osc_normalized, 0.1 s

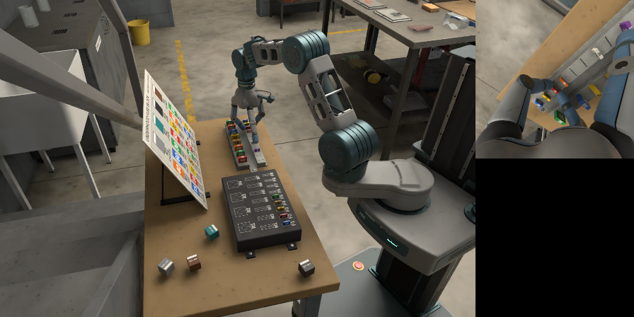R 254 -537 37, 0 0 -100, 96 -28 0, 15, tips 0 -17 157, 123 0 138, 0 17 157, -123 0 139. Base. Camera 760 437 745, -33 -71 -62, -89 46 -5

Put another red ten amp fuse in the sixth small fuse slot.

[0.000, 0.000, 0.000, 0.000, 0.000, 0.000, 0.99, 0.000, 0.006, -0.002, -0.012, 0.000, 0.009, 0.000, -0.008, -0.005, 0.009, 0.000, 0.008, 0.000, 0.000, 0.000]
